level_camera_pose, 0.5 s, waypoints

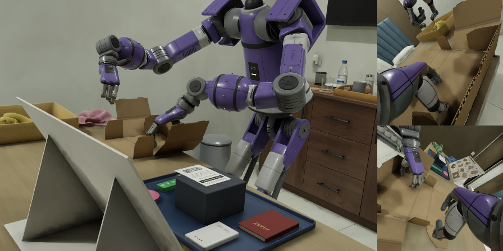R -264 287 1369, -11 99 -4, 31 -1 -95, 15, tips 16 25 107, 17 67 108, 7 43 74, -10 40 66. L -62 400 1296, 0 100 0, 100 0 7, 56, tips 15 -14 124, 21 -83 125, 4 -86 125, -12 -88 121. Base. Camera 417, 1 25 97, 100 -4 0
R434572592489599496531499405015t500500500i500500500m500500500r500500500 L485600574500600500600500507056t500500500i500500500m500500500r500500500 B500500500

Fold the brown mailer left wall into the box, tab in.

R433584591484599493540500409012t501502500i500499500m499500500r501500500 L485603574501600500600499507064t500506501i500496500r499500500
